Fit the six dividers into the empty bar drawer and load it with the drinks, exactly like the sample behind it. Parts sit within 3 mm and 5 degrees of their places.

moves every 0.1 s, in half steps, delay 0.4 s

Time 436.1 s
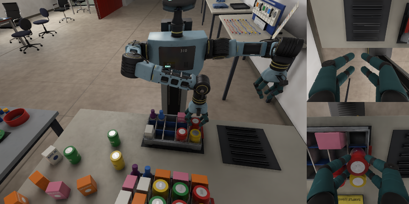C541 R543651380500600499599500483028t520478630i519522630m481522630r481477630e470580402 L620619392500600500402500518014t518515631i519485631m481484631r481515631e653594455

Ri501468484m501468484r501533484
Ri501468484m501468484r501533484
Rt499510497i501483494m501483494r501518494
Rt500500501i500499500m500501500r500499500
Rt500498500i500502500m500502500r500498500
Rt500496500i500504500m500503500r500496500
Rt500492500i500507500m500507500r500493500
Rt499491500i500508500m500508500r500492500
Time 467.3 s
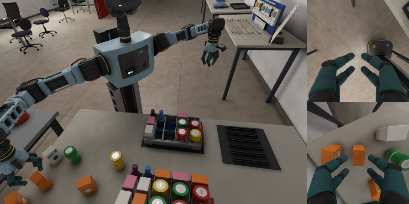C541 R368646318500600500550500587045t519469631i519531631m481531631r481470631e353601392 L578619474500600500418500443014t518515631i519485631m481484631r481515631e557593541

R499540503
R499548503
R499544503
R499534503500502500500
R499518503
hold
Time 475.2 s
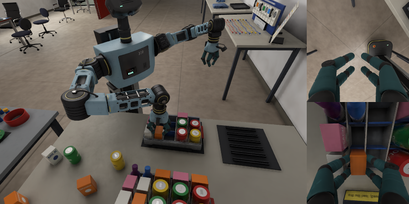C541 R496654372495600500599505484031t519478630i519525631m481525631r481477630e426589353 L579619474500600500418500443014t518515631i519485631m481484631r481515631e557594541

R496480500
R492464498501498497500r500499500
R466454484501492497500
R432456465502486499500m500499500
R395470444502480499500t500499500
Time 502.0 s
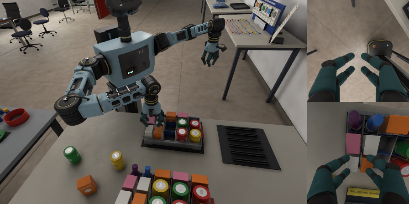C541 R487646376497600500600503497037t518474631i519527631m481527631r481473631e418594352 L579619474500600500418500443014t518515631i519485631m481484631r481515631e557593541

R388500396500470500500
R396500405500472500500
R411500417498476501500
R432500439498480501500
R454500458
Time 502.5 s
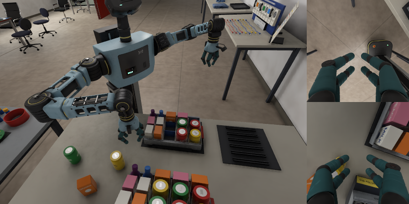C541 R464646354500600501598500520038t518473631i519527631m481527631r481472631e390594356 L579619474500600500418500443014t518515631i519485631m481484631r481515631e557593542

R474500479498492501500
hold
hold
hold
hold
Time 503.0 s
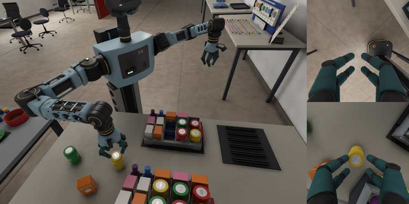C541 R448646340500600501594500534038t518473631i519527631m481527631r481472631e376593364 L578619474500600500418500443014t518515631i519485631m481484631r481515631e557593541

hold
hold
R501498502
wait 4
Rt500495500i500505500m500505500r500495500
hold
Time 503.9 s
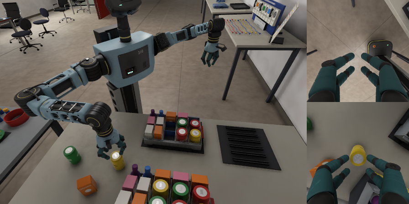C541 R448646339499600500594501535038t518473631i519527631m481527631r481472631e376593364 L579619474500600500418500443014t518515631i519485631m481484631r481515631e557593541

Rm500505500
hold
R498506501
R498518501
R498532501
R498546501
R498546501
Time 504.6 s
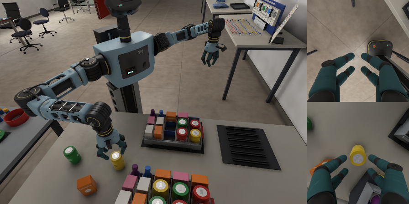C541 R448646339499600500594501535048t518468631i519532631m481532631r481468631e376593364 L579619474500600500418500443014t518515631i519485631m481484631r481515631e557593541

R498540501
R498526501
hold
hold
hold
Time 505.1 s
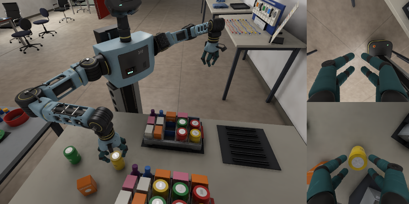C541 R448652339499600500594501535048t518468631i519532631m481532631r481468631e376594364 L579619474500600500418500443014t518515631i519485631m481484631r481515631e557593541

hold
Rt500505500i500495500m500495500r500505500
hold
Rt500505500i500495500m500495500r500505500
Rt500505500i500495500m500495500r500506500
Rt500505500i500495500m500495500r500506500
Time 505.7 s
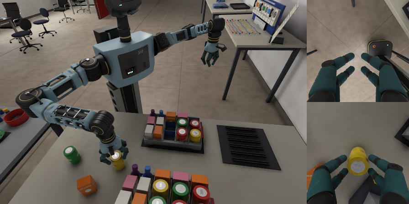C541 R448656339499600500594501535048t518468631i519532631m481532631r481468631e376594364 L579619474500600500418500443014t518515631i519485631m481484631r481515631e557593541

Rt500501500i500498500m500495500r500506500
Rt500501500m500499500r500502500
Rt500510497i500485495m500486496r500514495
Rt500517494i500474491m500476491r500525490
Rt500518494i500473490m500475491r500525490
R498488501t500516495
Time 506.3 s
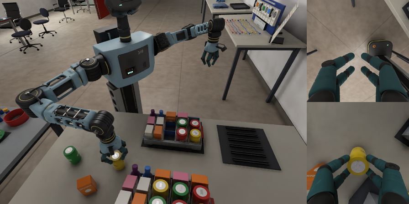C541 R448656339499600500594501535034t519475631i519526631m481524631r481477631e376594364 L579619474500600500418500443014t518515631i519485631m481484631r481515631e557593541

R498470501m500477491
R503442505499498498500
R512410511501494497500
R531390525502486499500t499516494i500473489m500476490r500525489e524478485 Le503500498
R556382542502474499500t499519493i500470487m500472488r500528487e548476471
R583400563501460502500t499521492i500466485m500469486r500531485e575474458
R606428579501450502500i500465483m500468484r500532484
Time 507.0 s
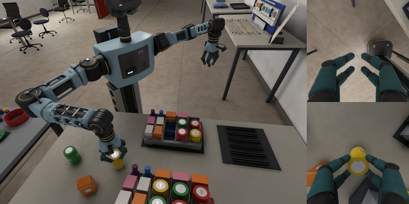C541 R448652339500600500594500535031t519477630i519524631m481523631r481478631e376594364 L578619474500600500418500443014t518515631i519485631m481484631r481515631e557593541

R620458589501442502500
R626480595502440499500
R627494597503438498500
R628498598503438498500e637490480
R628500598503438498500
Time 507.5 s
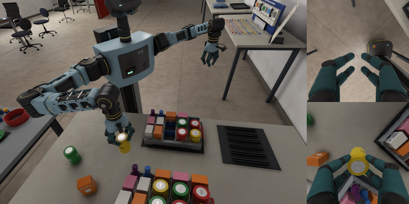C541 R460631348500600500585500553030t519478630i519524631m481522631r481479630e386589358 L578619474500600500418500443014t518515631i519485631m481484631r481515631e557594541

R630498597502438496500
R622498593502440496500
R612498585502446496500
R588500569502456496500
R563500550501470497500
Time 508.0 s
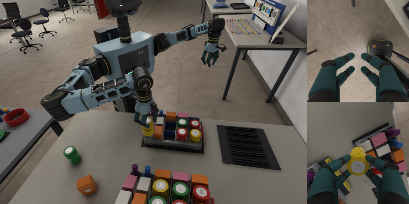C541 R487629367499600502554499584030t519478630i519524631m481522630r481479630e414588352 L579619474500600500418500443014t518515631i519485631m481484631r481515631e557594541

R537500531500480496500
hold
R503498505501496497500
hold
hold
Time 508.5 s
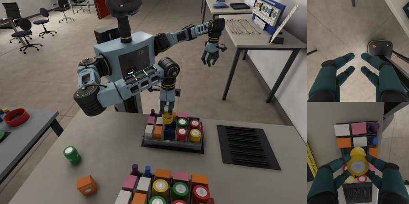C541 R509629384499600503521498598030t519478630i519524631m481522630r481479630e439587356 L579620474500600500418500443014t518515631i519485631m481484631r481515631e557594541

hold
hold
hold
hold
R494498499
hold
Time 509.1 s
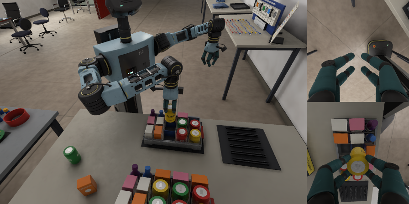C541 R512629385500600503516497599030t519478630i519524631m481522630r481479630e441587357 L579619474500600500418500443014t518515631i519485631m481484631r481515631e557594541

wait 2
R499514498
R499532498502500499500
R499554498t499521492i501465483m501468485r501532485e499520498
R497564499i501465483m501468485r501532485
R497570499i501465483m501468484r501532484
R497570499i501465483m501468484r501532484
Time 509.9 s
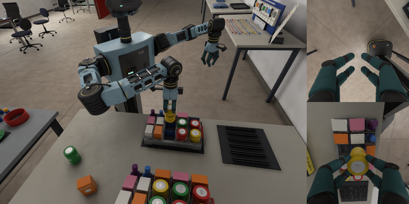C541 R511629385500600503516497599030t519478630i519524631m481522630r481479630e441587357 L579619474500600500418500443014t518515631i519485631m481484631r481515631e557594541

R497568499i501465483m501468485r501532485
R496564500i501465483m501468485r501532485
R497554502i501465483m501468484r501532484
R496542500i501465483m502468484r502532484
R498524501i502465483m502468485r502532485
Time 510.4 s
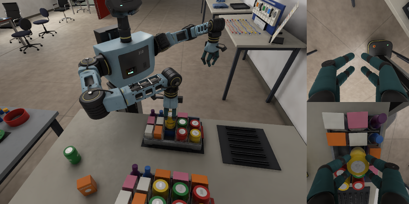C541 R512643385500600503516497599030t519478630i519524631m481522630r481479630e440593356 L579619474500600500418500443014t518515631i519485631m481484631r481515631e557594541

Ri502465483m502468485r502532485
Ri502465483m502468485r502532485
R496498500i502465483m502468484r502532484
Ri502465483m502468484r502532484
Ri502465483m502468485r502532485
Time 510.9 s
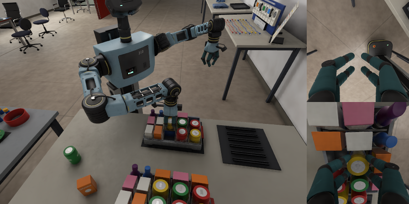C541 R512654385500600503516497599030t519478630i519524631m481522630r481478630e439598357 L579619474500600500418500443014t518515631i519485631m481484631r481515631e557594541

R497500499t499511497i501481494m501483494r501517494
Rt500500499i500500501m500500499r500500499
Rt500498500i500502500m500502500r500498500
Rt500496500i500504500m500503500r500496500
Rt500496500i500503499m500503500r500496500
hold
Rt500499500i500502500m500502500
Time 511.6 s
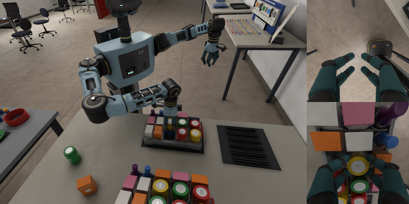C541 R511654385500600503516497599033t519476630i519526631m481524630r481477630e439598357 L579619474500600500418500443014t518515631i519485631m481484631r481515631e557594541

Ri500502500
R498488501
R498472501
R483452496
R461438487t500499500i500499500m500501500r500498500e464468485
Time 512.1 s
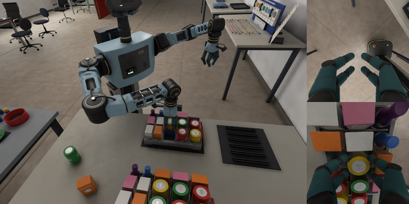C541 R511654385500600503516497599041t520472630i519529631m481528631r481473630e439598357 L579619474500600500418500443014t518515631i519485631m481484631r481515631e557594541

R426442474i500499500
R390460462t499498500m500502500
R365482454t499499501
R350496449499500503500r500499500
R348500449i500500501r500499501
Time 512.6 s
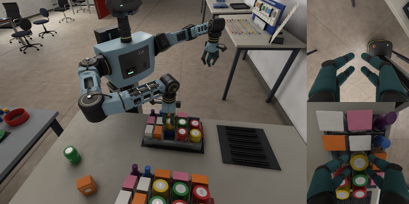C541 R508647384501600503516497599042t520472630i519530631m481528631r481472630e437596356 L579620474500600500418500443014t518515631i519485631m481484631r481515631e557594541

R345500448e338490519
R346500450499500503500
R346500450
R346500450
R344500451498500504500
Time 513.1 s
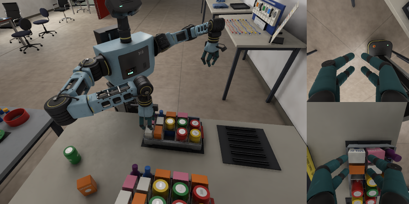C541 R481643374501600503516497599043t519470631i519530631m481530631r481470631e410594352 L579619474500600500418500443014t518515631i519485631m481484631r481515631e557594541

R344500454
R345500455
R345500455i500500499
R345500455498502501500
R344500458e428492628
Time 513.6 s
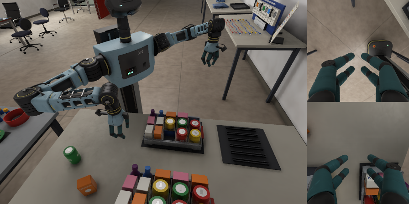C541 R450643363501600502516498599043t519470631i519530632m481530631r481470631e376592364 L578619474500600500418500443014t518515631i519485631m481484631r481515631e557594541

R342500459497500502500e443494625
R347500463e459500610
R354500466
R377506472
R411516481
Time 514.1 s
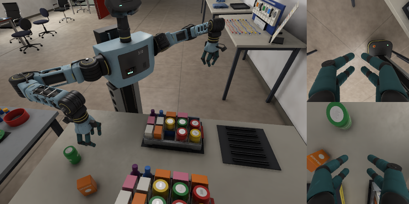C541 R418643354501600501517498599043t519470631i519530631m481530631r481470631e353589390 L578619474500600500418500443014t518515631i519485631m481484631r481515631e557594541

R446518490
R472514494
R489506498
hold
hold
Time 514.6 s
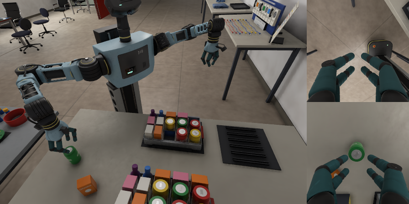C541 R393644348501600501516499599043t519470631i519530631m481530631r481470631e347589408 L578619474500600500418500443014t518515631i519485631m481484631r481515631e557593541

hold
hold
R501500502
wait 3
R501510502t500497500i500503500m500503501r500497500
R501524502
R501540502
R498548501m500501500
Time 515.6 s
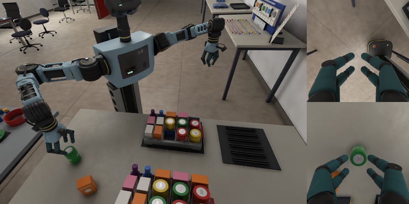C541 R391646347500600500516500599043t519470631i519530631m481530631r481470631e347588409 L578619474500600500418500443014t518515631i519485631m481484631r481515631e557594541

R498544501
R499534503e498506501
R499520503
hold
R498502501
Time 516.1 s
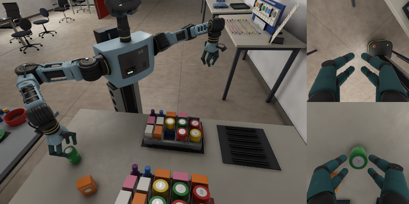C541 R391651347500600500516500599048t519468631i519532631m481532631r481468631e347588409 L578619474500600500418500443014t518515631i519485631m481484631r481515631e557594541

hold
hold
Rt500505500i500495500m500495500r500505500
hold
Rt500505500m500495500r500505500
Rt500505500i500495500m500495500r500506500
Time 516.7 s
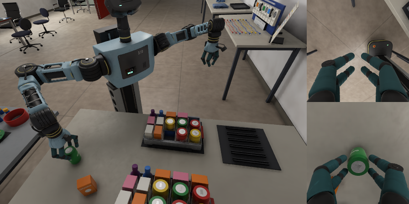C541 R391656347500600500516500599048t519468631i519532631m481532631r481467631e347589409 L578619474500600500418500443014t518515631i519485631m481484631r481515631e557594541

Rt500505500i500495500m500494500r500506500
Rt500505500m500494500r500506500
Rt500501500i500499500m500499500r500501500
Rt500509497i500486496m500486495r500514495
Rt500517494i500473490m500472489r500527489
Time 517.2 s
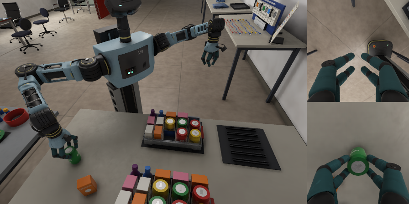C541 R391656347500600500516500599036t519475631i519527631m481527631r481474631e347589409 L578619474500600500418500443014t518515631i519485631m481484631r481515631e557594541

Rt500523490i500465483m500464482r500535482
R500488500i500466484m500466484r500534484
R501470502
R507440503t499521492r500533484
R515410505
R539390508e502504482
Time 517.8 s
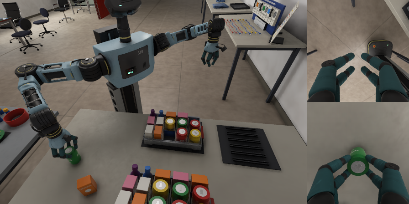C541 R391656347500600500516500599030t519478630i519524630m481523631r481478631e347589409 L578619474500600500418500443014t518515631i519485631m481484631r481515631e557594541

R569384515
R604402521
R631432525
R648462530
R657484532
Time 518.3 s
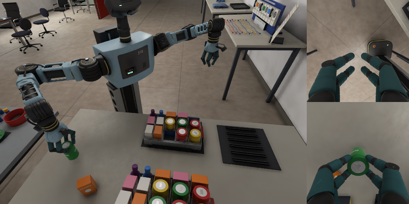C541 R393643348500600500516500599029t520478630i519524630m481523631r481478630e347588408 L578619474500600500418500443014t518515631i519485631m481484631r481515631e557594541

R659494533
R660498534503500498500
R660498534
R660498534
R660498534e645508397 Le502500499
